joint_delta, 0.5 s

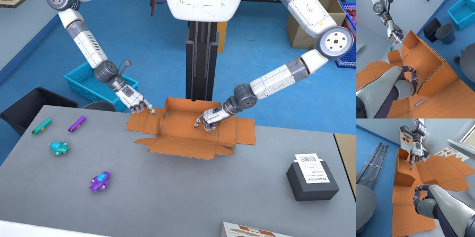R joints 32 70 -84 108 104 -16 -55, 328 -230 798, -8 16 -98, 49 87 10, 0, tips 32 78 95, 29 109 121, 5 40 64, -10 38 59, -22 38 54. L joints 56 42 -110 102 55 -17 -22, 383 79 771, 18 -3 -98, 1 100 -3, 0, tips 33 -78 95, 29 -110 121, 5 -40 64, -10 -38 58, -22 -38 54. Torso joints 798. Base. Camera 1093 57 1608, -67 -11 -74, -14 99 -1

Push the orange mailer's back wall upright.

R381397720251924291376500t500500500i501500500m500500500r500500500l500500500 L490494509495479477511500i501504501m500500500r500500500l500500500
